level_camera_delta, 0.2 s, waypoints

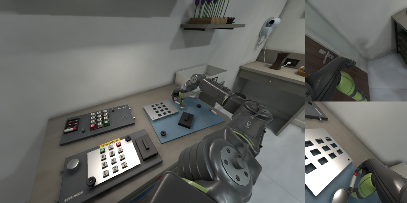R 171 452 642, 0 100 0, -65 0 76, 32, tips 15 13 125, 15 77 125, 6 44 74, -10 40 66, -21 39 59. L -555 250 -236, 0 100 0, 81 0 -58, 96, tips 15 12 123, 21 -106 124, 4 -106 125, -13 -107 122, -28 -104 102. Base. Head -54 35. Camera 477, 0 58 82, 100 0 0

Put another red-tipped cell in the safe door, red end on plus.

R500500500500500500483t501510499i501491499m500500497r500500497l500500498 L500500500500500500500 B500500500
